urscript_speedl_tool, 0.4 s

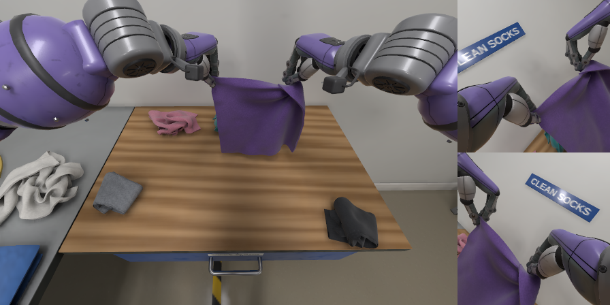R 141 212 403, -18 86 47, -30 -51 81, 0, tips 16 44 124, 21 51 126, 3 53 126, -12 44 120. L -37 214 402, 18 91 38, -38 42 -82, 0, tips 16 -40 125, 17 -53 126, 3 -48 126, -13 -47 122. Base. Head 0 50. Camera 1302, 0 77 64, 100 0 0

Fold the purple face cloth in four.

speedl(in_tool([0.007, -0.026, 0.054, -0.14, -0.08, 0.11]), a=5) # right
rq_move(255) # right
set_thumb([0.000, 0.000, 0.000]) # right
set_index([0.000, 0.000, 0.000]) # right
set_middle([0.000, 0.000, 0.000]) # right
set_ring([0.000, 0.000, 0.000]) # right
speedl(in_tool([0.014, -0.051, -0.050, 0.00, -0.03, -0.07]), a=5) # left
rq_move(255) # left
set_thumb([0.000, 0.000, 0.000]) # left
set_index([0.000, 0.000, 0.000]) # left
set_middle([0.000, 0.000, 0.000]) # left
set_ring([0.000, 0.000, 0.000]) # left
set_base([0.000, 0.000, 0.000])
set_head([0.00, 0.00])
